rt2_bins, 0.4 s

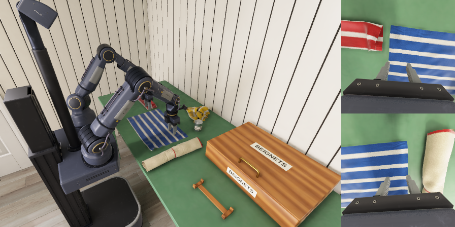R 507 -158 72, 0 1 -100, 0 -100 -1, 46. L 506 185 71, 0 0 -100, 0 -100 0, 46. Base. Camera 22 -934 794, 44 71 -55, 85 -53 -1

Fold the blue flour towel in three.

0 82 130 129 128 128 128 149 81 127 129 128 128 128 148 128 128 128
